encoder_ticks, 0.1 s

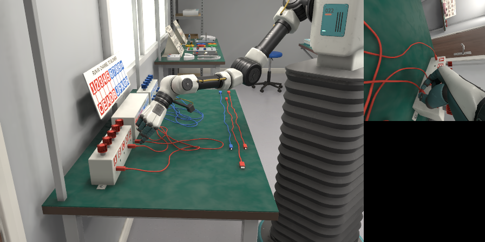R joints 38 12 57 24 -47 -69, 674 -348 45, 40 -41 -82, 71 71 -1, 1, tips 15 36 124, 16 59 125, 6 45 62, -10 43 56, -22 42 50. Torso joints 387. Base. Camera 1265 543 507, -62 -71 -35, -75 66 -1
2479,2183,2694,2319,1512,1265,1,15,36,124,16,59,125,6,45,62,-10,43,56,-22,42,50,387,0,0,2048

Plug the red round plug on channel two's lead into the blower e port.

2474,2185,2702,2319,1510,1267,0,17,44,121,17,51,123,6,45,62,-11,43,56,-21,42,51,387,0,0,2048
